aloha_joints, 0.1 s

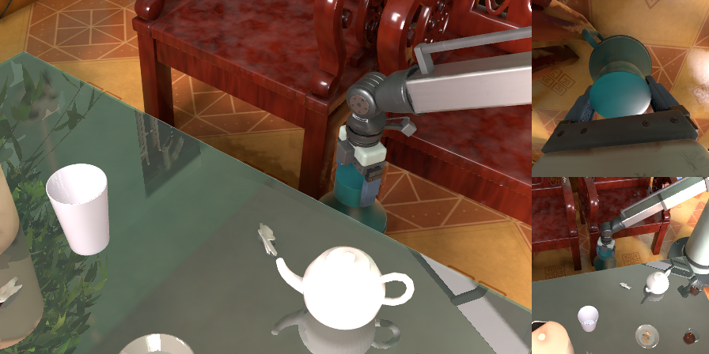R joints 93 58 202 204 0 -58 -64, 3 -769 305, 0 0 -100, 50 87 0, 84. Camera 899 -381 1225, -60 -40 -69, -58 81 3
[1.632, 1.017, 0.202, 0.204, -0.002, -1.017, -1.110, 0.90]

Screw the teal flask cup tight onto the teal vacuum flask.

[1.632, 1.012, 0.203, 0.205, -0.002, -1.013, -0.665, 0.80]
